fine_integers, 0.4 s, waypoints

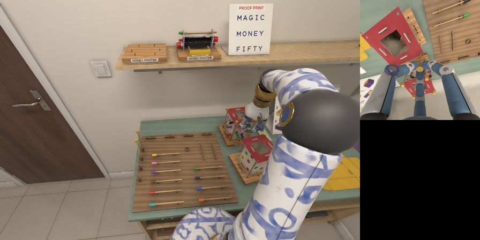R 495 -174 1061, 6 -2 -100, 70 72 3, 8, tips 0 -13 146, 11 6 146, -10 6 146. Base. Head -2 43. Camera 23 149 1564, 73 -2 -68, -3 -100 0
49521,-17359,106066,11600,28505,89,828,0,-1255,14607,1085,599,14621,-1001,563,14633,0,0,0,-279,7523

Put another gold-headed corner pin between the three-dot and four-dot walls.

49481,-17383,100488,11592,28477,93,680,0,572,13549,-1222,-699,12896,1215,-817,13030,6,4,-1,-279,7523
